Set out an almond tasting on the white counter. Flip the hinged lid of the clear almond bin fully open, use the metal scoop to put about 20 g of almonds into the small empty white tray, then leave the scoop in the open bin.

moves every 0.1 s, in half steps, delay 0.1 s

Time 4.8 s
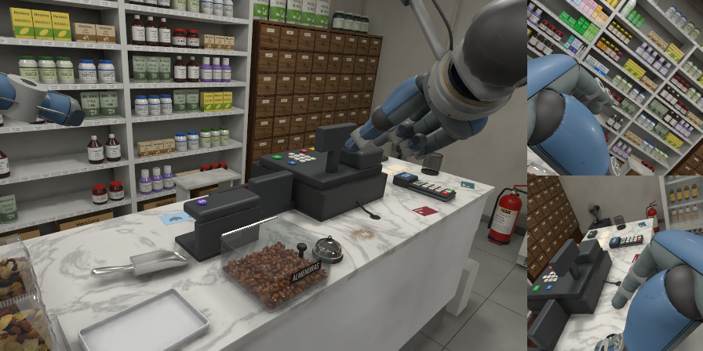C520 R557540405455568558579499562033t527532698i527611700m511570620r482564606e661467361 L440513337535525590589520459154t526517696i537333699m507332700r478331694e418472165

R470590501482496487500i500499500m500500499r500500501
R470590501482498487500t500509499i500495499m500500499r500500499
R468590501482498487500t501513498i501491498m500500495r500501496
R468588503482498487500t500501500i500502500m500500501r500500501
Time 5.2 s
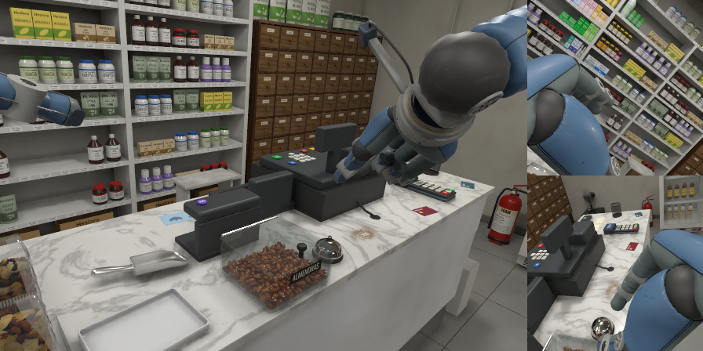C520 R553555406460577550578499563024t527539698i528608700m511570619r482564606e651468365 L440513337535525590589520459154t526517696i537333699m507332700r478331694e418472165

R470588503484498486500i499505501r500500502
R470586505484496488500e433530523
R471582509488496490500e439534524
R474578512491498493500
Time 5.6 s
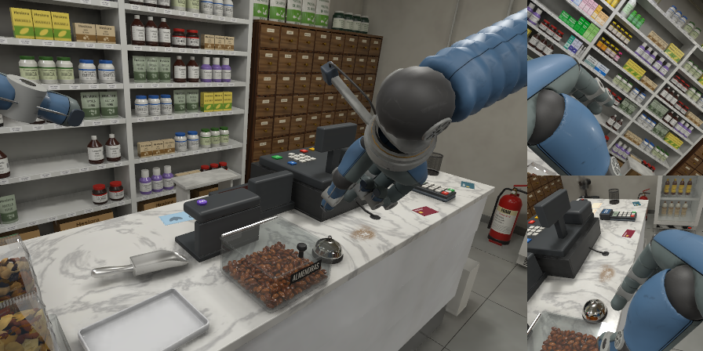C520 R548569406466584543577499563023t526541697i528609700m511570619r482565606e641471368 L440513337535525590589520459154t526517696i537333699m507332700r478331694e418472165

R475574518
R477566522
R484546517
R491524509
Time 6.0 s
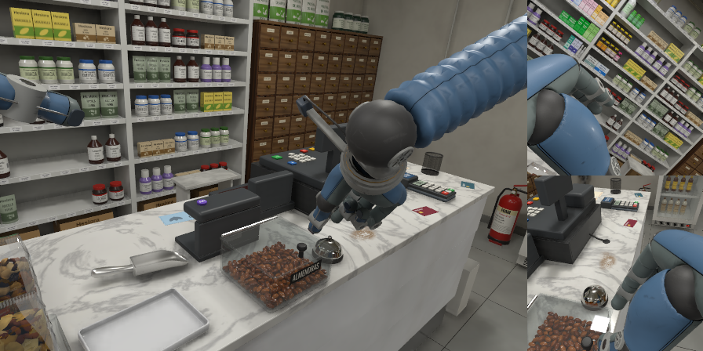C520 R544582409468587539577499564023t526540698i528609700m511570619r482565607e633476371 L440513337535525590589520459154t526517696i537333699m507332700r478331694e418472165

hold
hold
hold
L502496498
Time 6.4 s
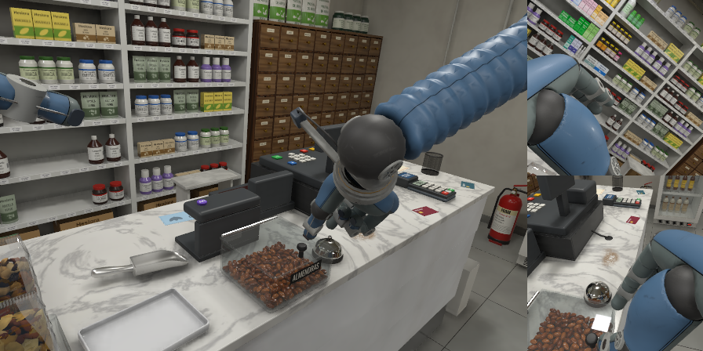C520 R542585410468586539577500564023t526540698i528609700m511570619r482565607e631477372 L440513337536525590589520459154t526517696i537333699m507332700r478331694e418472164

hold
hold
R502494498
R503492495
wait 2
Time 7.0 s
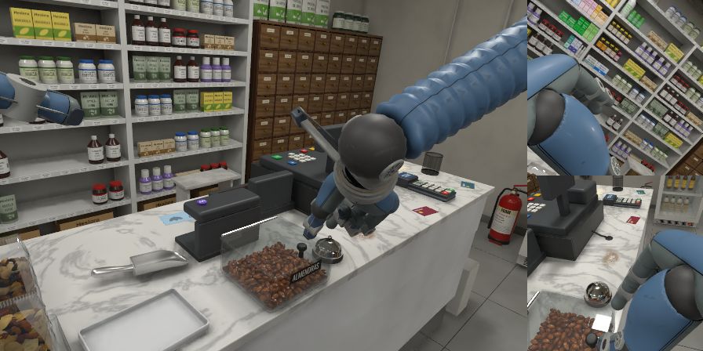C520 R542585410468586539577500564023t526540698i528609700m511570619r482565607e631477372 L440513337536525590589520459154t526517696i537333699m507332700r478331694e418472164

hold
hold
R491516506t500502500i500498499
R480536511498498500500t500505500i500494499m500500498r500500497
R470554517t500501500i500498500m499500500r500500499
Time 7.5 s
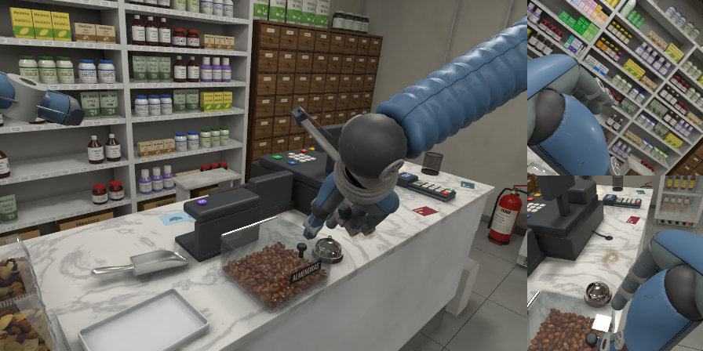C520 R542586410468586539577500564022t527541698i528608699m511570619r482565607e631477372 L440513337536525590589520459154t526517696i537333699m507332700r478331694e418472165

R466560517t500504499i500496499m500500497r500500498
R470556517500498500500t500499500i500501500m500500501r500500502
R476550516t500504500i500497500m500500499r500500499
R482542513t501508499i501493499m500500495r500500496e465536510
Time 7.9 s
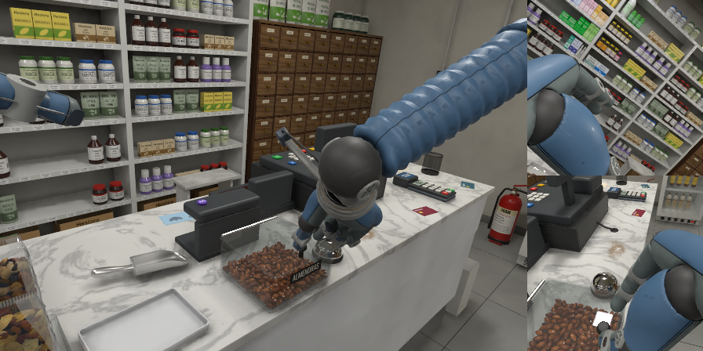C520 R537595414468587538576500565018t527544697i528605699m511570618r482565605e624481374 L440513337535525590589520459154t526517696i537333699m507332700r478331694e418472165

R486534512t500501501i500500501m500500502r500500501
R491524507t500501500i500499500m500500502r500500502
Rt499496501i499504501r500500504
Rm500500502
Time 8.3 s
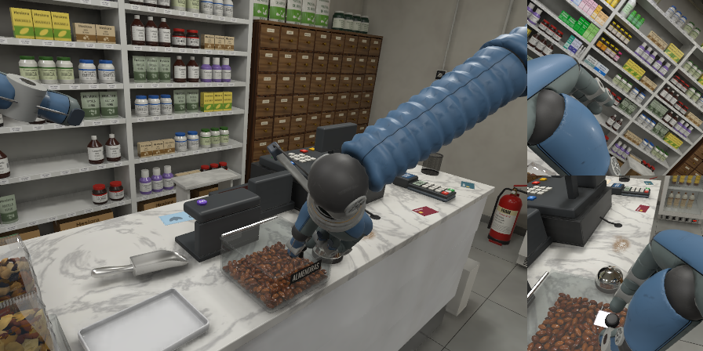C520 R535601416468587538576500565013t527547698i529603700m511570618r482565606e620486375 L440513337536525590589520459154t526517696i537333699m507332700r478331694e418472164

Rt499503500i500497500
Rt500505500
Ri500495500
Rt500504500i500496500
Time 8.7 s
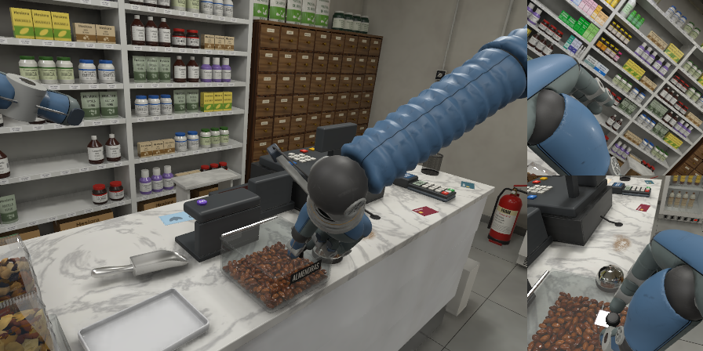C520 R534601416468587538576500565010t527550698i529601700m511569620r482565607e620486375 L440513337536525590589520459154t526517696i537333699m507332700r478331694e418472164

Rt500503500i501496500
Rt500503500i501496500
Rt500499500i500499500
Rt500504499i500496499m500500498r500500498
Rt501509497i501491497m500499495r500500495
Rt501512496i502488496m500499495
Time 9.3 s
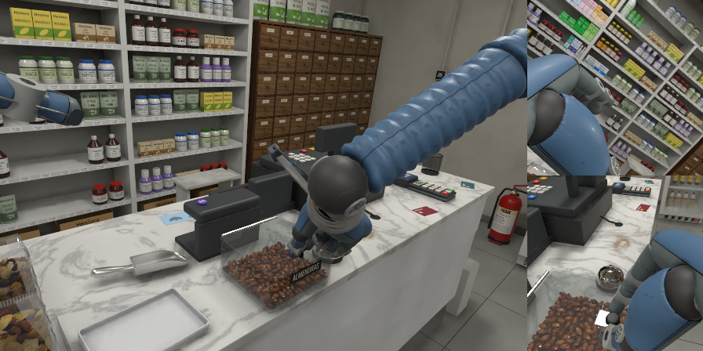C520 R534601416468587538576500565006t527551698i529598700m511570620r482565606e620486375 L440513337536525590589520459154t526517696i537333699m507332700r478331694e418472164

Rt501511497m500499495r500500495
Rt501512497m500500495r500500495
Rm500500495
Rm500500495r500501496
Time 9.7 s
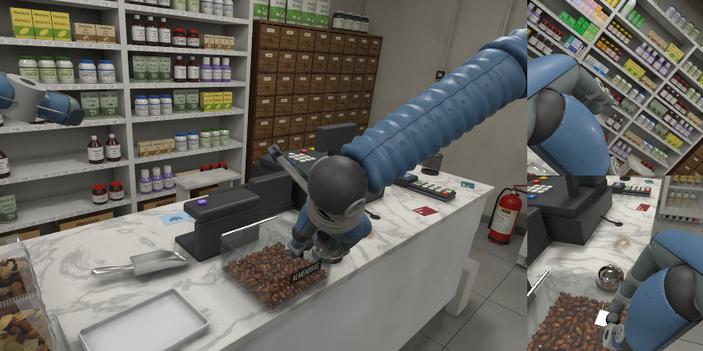C520 R534602416468587538576500565003t527553697i529596699m511569613r482565600e620486375 L440513337536525590589520459154t526517696i537333699m507332700r478331694e418472164

Rm500500495r500501496
hold
Rm500500495r500501496
R500492500
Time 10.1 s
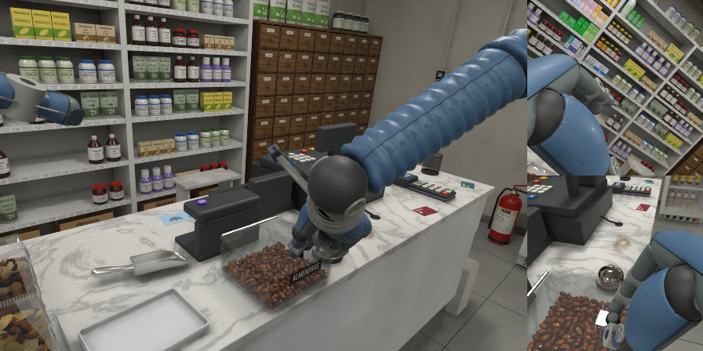C520 R534602416467587538576500565003t527553697i529596699m511569607r482566595e620486375 L440513337536525590589520459154t526517696i537333699m507332700r478331694e418472164

R498476502498498498500m500501496r500502497
R495456505495498497500
R488432512493498493500m500502498r499502498
R483414519493500491500
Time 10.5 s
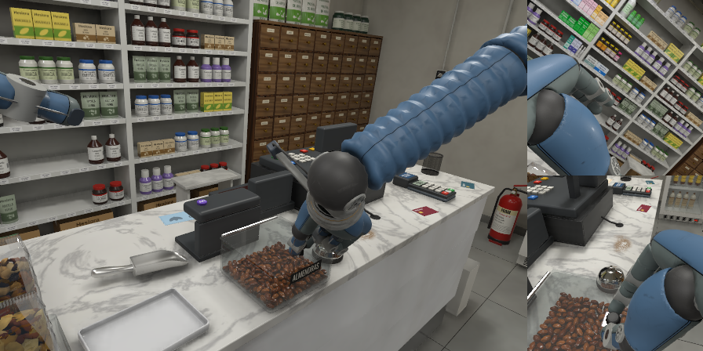C520 R534599416468587537576500566004t527553697i529596699m511570602r482568591e621485375 L440513337536525590589520459154t526517696i537333699m507332700r478331694e418472164

R474404528490500489500
R467398536488500490500
R459400545488500490500e467472485
R454404552488500490500e457480486
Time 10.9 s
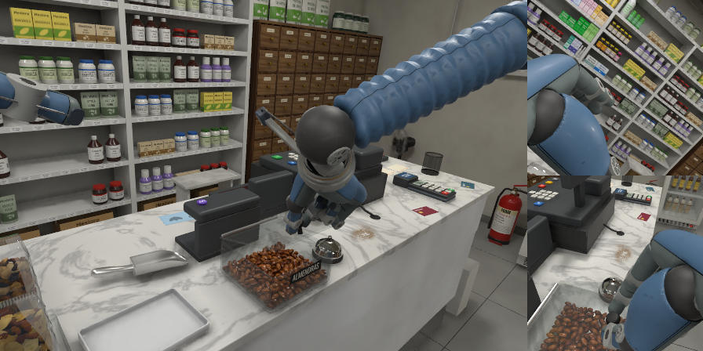C520 R531587420472591532575500566004t526553697i529596699m511571601r481569590e621478372 L440513337536525590589520459154t526517696i537333699m507332700r478331694e418472164

R448412557490500489500
R443420562490500489500
R440430566490500489500
R436438571490498489500
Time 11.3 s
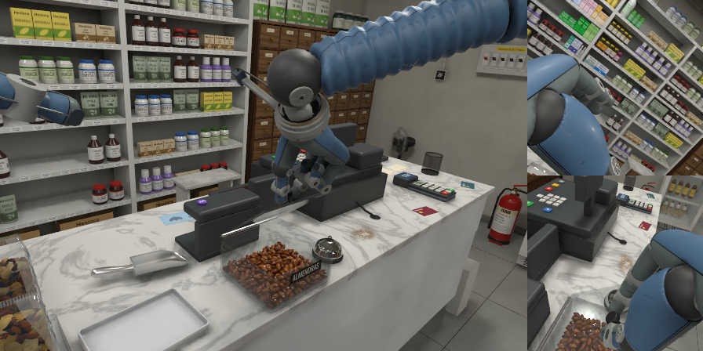C520 R524574428478595524576501565004t526554697i529596699m511571601r481569590e614474370 L440513337535525590589520459154t526517696i537333699m507332700r478331694e418472164

R433446573493498491500
R429456576493498491500
R431466574495500493500
R434476571495500493500
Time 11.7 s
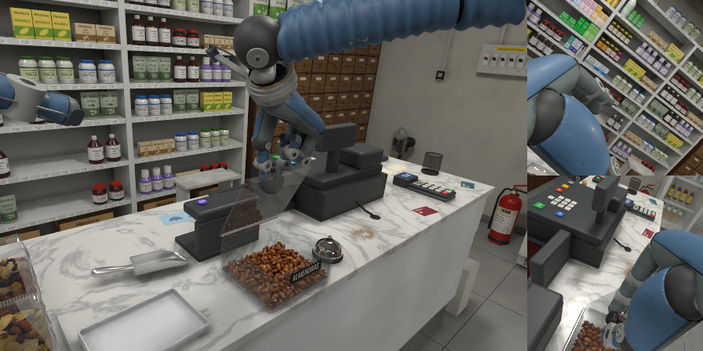C520 R514566439485598516576501565004t526554697i529596699m511571601r481569590e600476368 L440513337535525590589520459154t526517696i537333699m507332700r478331694e418472164

R441484564497500494500
R448490557499498496500
R455494550501498496500
R460496545502498498500
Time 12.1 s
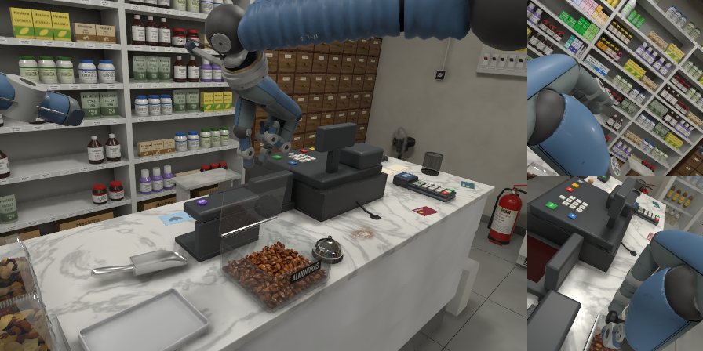C520 R505564450490599510576501565003t526554697i529596699m511571601r481569590e582484364 L440513337535525590589520459154t526517696i537333699m507332700r478331694e418472164

R473496533502500498500
R485492519t503510498m500501500
R497492507506500501500
hold
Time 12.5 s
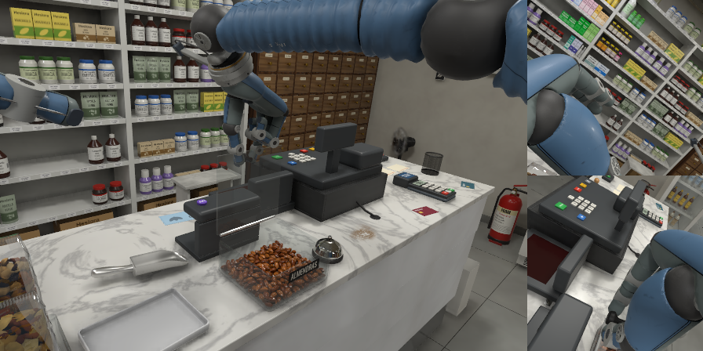C520 R499564456492599507576502565004t526554697i529596699m511572601r481569590e568493360 L440513337535525590589520459154t526517696i537333699m507332700r478331694e418472164

R504492499
hold
hold
R504498497t502509498i501491498
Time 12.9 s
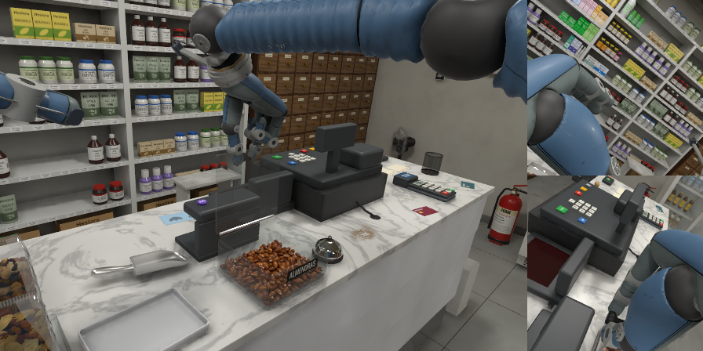C520 R499564457492599509575500566004t526554698i529596699m511572601r481569590e568492360 L440513337536525590589520459154t526517696i537333699m507332700r478331694e418472164

Rt501504499i501496499
Rt500499500i500501500
Rt500498500i500502500
Rt500497500i499503500
R505498495t500496500i499504500
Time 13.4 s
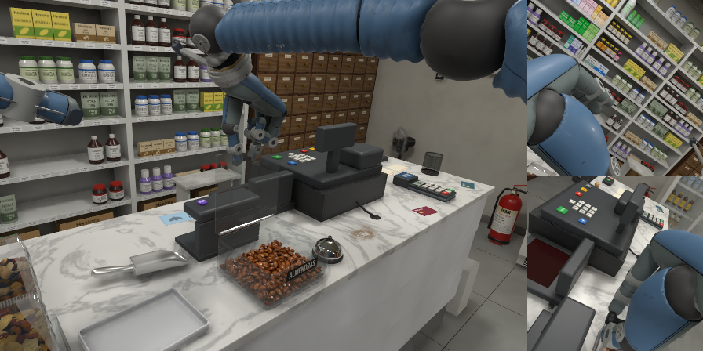C520 R499564457492599509576500566006t526553698i529598700m511572601r481569590e568493360 L440513337536525590589520459154t526517696i537333699m507332700r478331694e418472164

Rt501487500i499510500m500497505r500498506
Rt500485500i499509500m500499505r500498508
Rt500486500m499499512r501498508
Rt500492500m499501508r501499509
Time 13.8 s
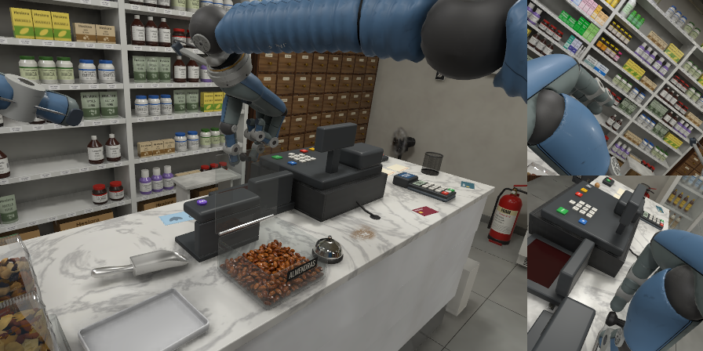C520 R499564457492599510575500566021t527542698i528607700m511570605r481567595e569492360 L440513337536525590589520459154t526517696i537333699m507332700r478331694e418472164

Ri500501500m500500505r501498508
Rm500500504r500498506
R505496495t499500500m500500504r500499503
R504472497t499502500
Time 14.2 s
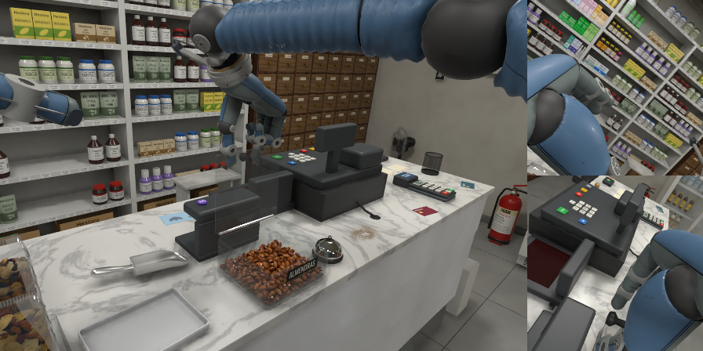C520 R499564457492599510575500566030t527535698i528610700m511570613r482565605e569492360 L440513337536525590589520459154t526517696i537333699m507332700r478331694e418472164

R502444498t499503500m500500504r500500501
R492424489502492500500t499504500
R480422477506484497500t500503500m500500503
R465438461510472496500t500502500
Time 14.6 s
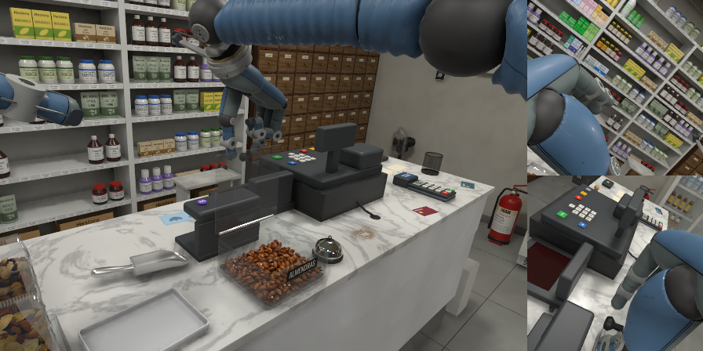C520 R498558457491599509575500566027t526537698i528610700m511570618r482564606e567491359 L440513337536525590589520459154t526517696i537333699m507332700r478331694e418472164

R453456447511464494500
R445470436511458494500t500501500
R440478430511454494500
R455484444508464497500
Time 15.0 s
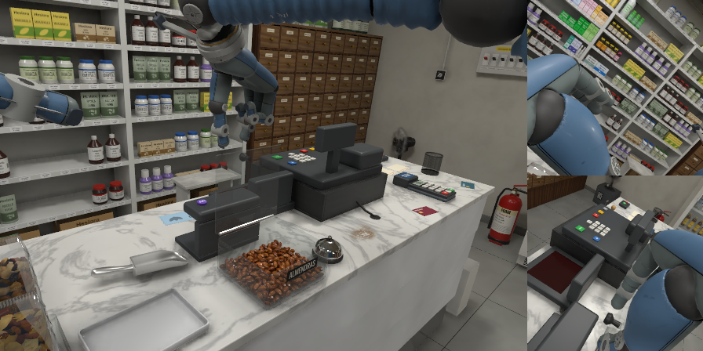C520 R491550451493599514563494578025t526539698i528610700m511570619r482564606e572481358 L440513336536525590589520459154t526517696i537333699m507332700r478331694e418472164

hold
hold
hold
hold
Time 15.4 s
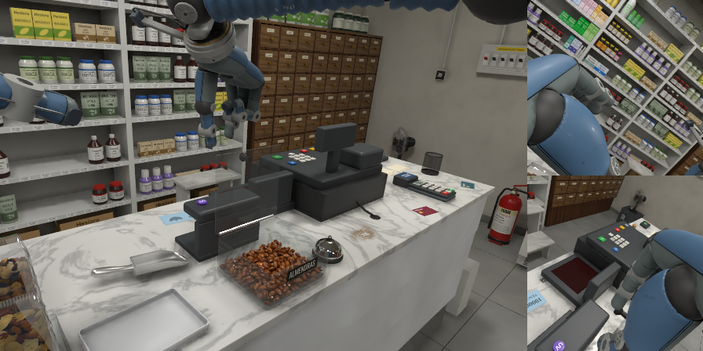C520 R485548444493598517550489586025t526539698i528610700m511570619r482564606e575476357 L440513336536525590589520459154t526517696i537333699m507332700r478331694e418472164

hold
hold
hold
hold
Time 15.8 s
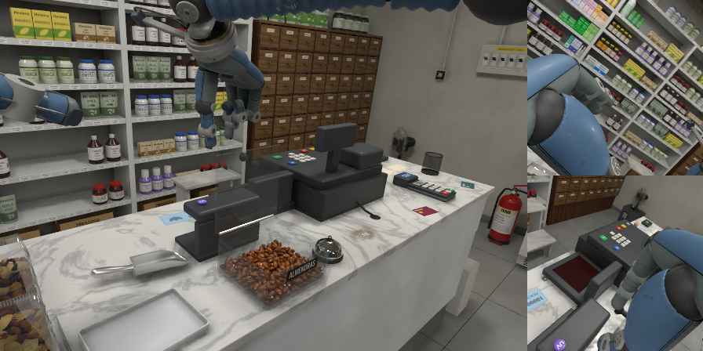C520 R485549444492598516550490586025t526539698i528610700m511570619r482564606e576476358 L440513337536525590589520459154t526517696i537333699m507332700r478331694e418472164

R506496499
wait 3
Ri499501500
Rt500490502i501513502m499502507
Rt500473503i504530503m498511541
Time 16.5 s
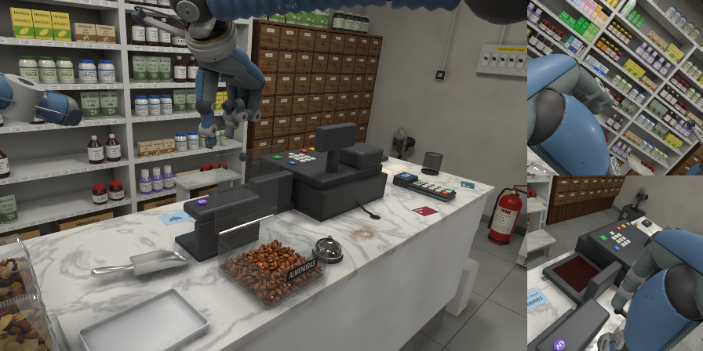C520 R485548444492598516550490586025t526539698i528611700m511570620r482564606e576476358 L440513336536525590589520459154t526517696i537333699m507332700r478331694e418472164

Rt500454501i509543501m497550572
Rt500454497i511541497m498582567
Rt501470495i509525496m502575536
Ri506512497m503543508
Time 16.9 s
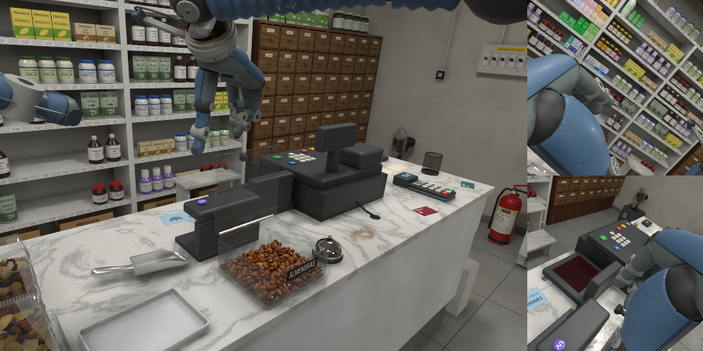C520 R485548444492598516550490586130t526490699i538660701m508633698r482564606e576476358 L440513337536525590589520459154t526517696i537333699m507332700r478331694e418472164

Rm503523500
Ri501503499
Rt500499500
hold
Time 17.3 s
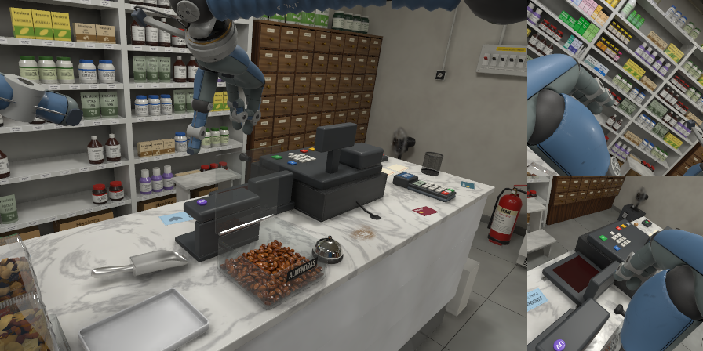C520 R485548444492598516550490586153t527483696i542667699m511667700r482564606e576476358 L440513337536525590589520459154t526517696i537333699m507332700r478331694e418472164

hold
R481510483504486497500t500506502i500494501m500494500
R457520468508472497500t500514502i500488501m500488500
R434532454511460494500t500515502i500487501m500488500
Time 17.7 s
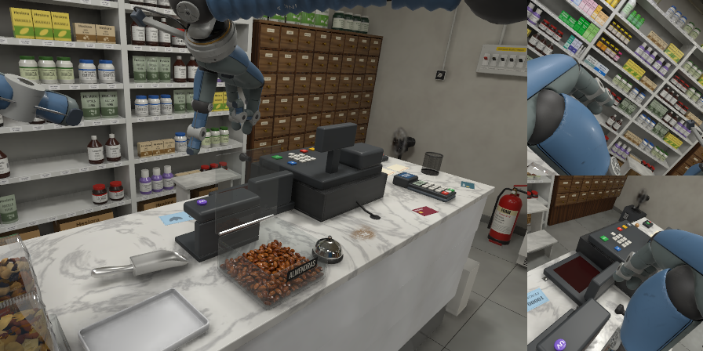C520 R484549443492598516547490587152t527485697i542663700m511664700r482564606e576476358 L440513337536525590589520459154t526517696i537333699m507332700r478331694e418472164

R425536449513456494500i500489500m500488500
R423536447513456494500t500505500i500489500m500488500
R423536447511456494500i500490500m500488500
R425538447512456496500i500490500m500488500
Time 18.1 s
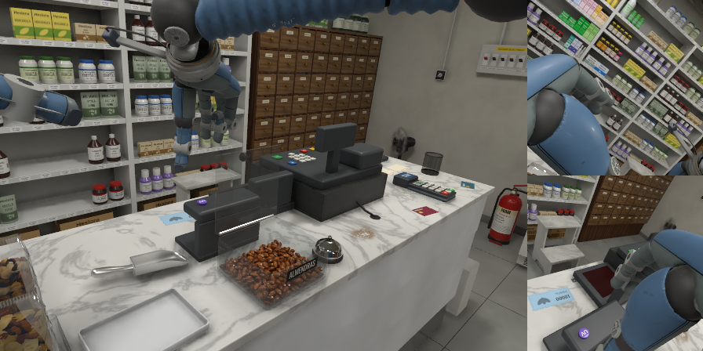C520 R472555437492598521526482595121t527500701i542646700m511648700r482564606e575476357 L440513336536525590589520459154t526517696i537333699m507332700r478331694e418472164

R427540447510456496500t499503498i500490500m500488500
R429544450510458496500t499509499i500490500m500488500
R432548452510458496500t500511500i500489500m500488500
R434554454510460496500t500511500i500489500m500488500
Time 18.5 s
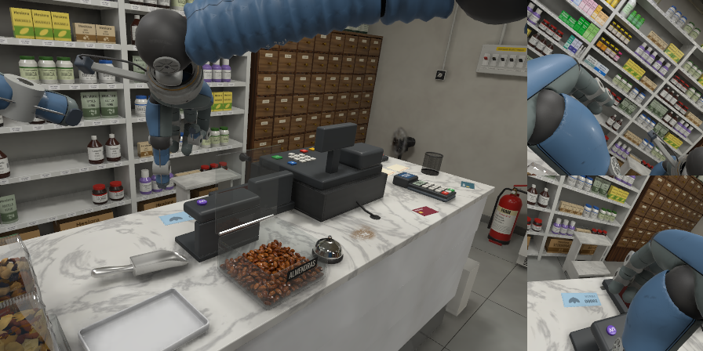C520 R460561429491597524503476597102t526505698i542634700m511632700r482564606e573476356 L440513336536525590589520459154t526517696i537333699m507332700r478331694e418472164

R436560455510462496500t500512500i500489500m500488500
R439566457508466497500t500511500i500488500m500488500
R443574458508468499500t500511500i500487500m500488500
R447580462508472499500t500511500i500488500m500495500
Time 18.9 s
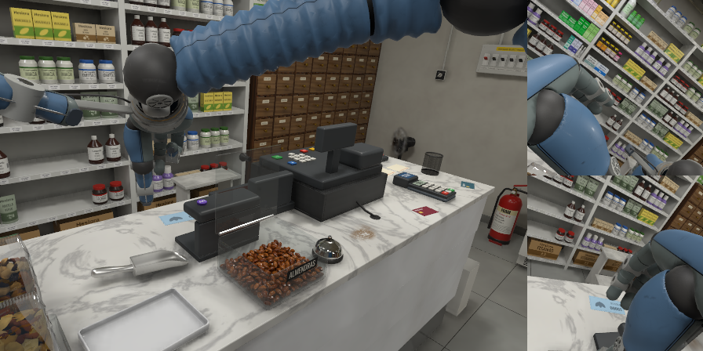C520 R449571423489596527483472594073t526519698i542619700m511617700r482564606e569480355 L440513336536525590589520459154t526517696i537333699m507332700r478331694e418472164

R450584463508472499500t500511500i500494500m500495500e462566500
R452590465506474499500t500511500i500497500
R457594468506476499500t500511500
R459598470504478501500t500502499i500498499m500498499
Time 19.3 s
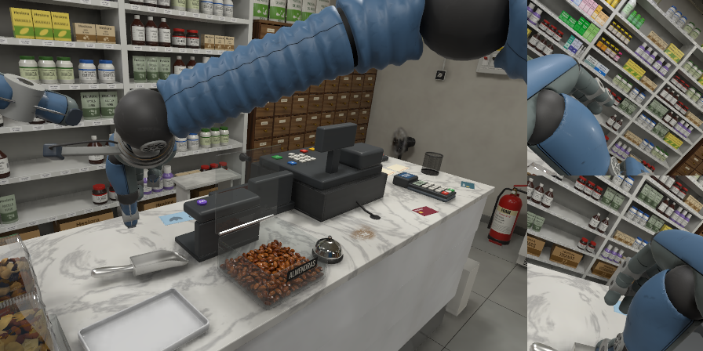C520 R440584418487595528468469590052t526532698i542610700m511611700r482564606e564487355 L440513336536525590589520459154t526517696i537333699m507332700r478331694e418472164

R459600468506478501500t501509498i500494498m500494498r500501497
R459600468506478501500t500501500i500500499m500499500r500500501
R461596470506480499500t500509500i500498500m500498500r500500498
R472570478504486499500t501514498i499495500m500496499r500500495
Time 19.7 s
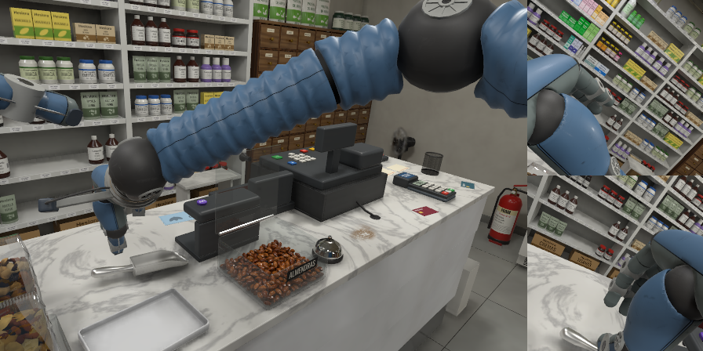C520 R433600413484594529458467584043t527539697i542607699m511607699r482565606e559496354 L440513336535525590589520459154t526517696i537333699m507332700r478331694e418472164

R486538488502492502500t500501500i500502501m500501500r500500501
Rm500504501
hold
R504498499
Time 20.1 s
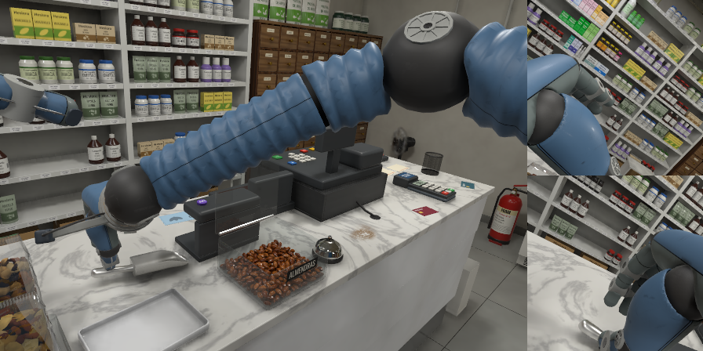C520 R430607411483594530454466582041t527542697i542609700m511609699r482564606e556502353 L440513337536525590589520459154t526517696i537333699m507332700r478331694e418472164

hold
hold
hold
hold
hold
